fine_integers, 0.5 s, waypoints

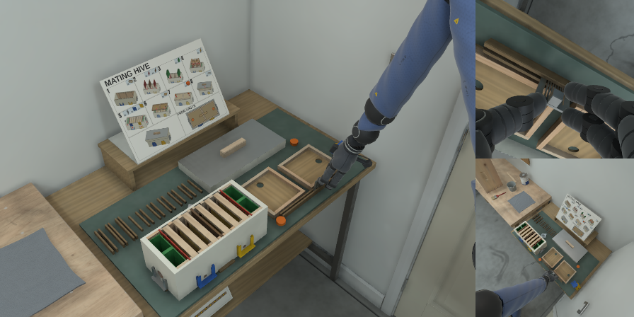R 13 -867 97, 12 -36 -93, 77 62 -14, 17, tips 0 -20 177, 15 19 178, -15 19 178. Base. Camera 818 -18 1189, -36 -65 -66, -87 49 -1
1256,-86722,9720,11937,25829,-3991,1660,0,-2026,17680,1517,1901,17832,-1517,1868,17848,0,0,0

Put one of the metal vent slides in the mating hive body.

1422,-87016,7795,11972,25945,-3698,1669,0,-2082,17694,1517,1847,17867,-1517,1856,17853,4,1,-2
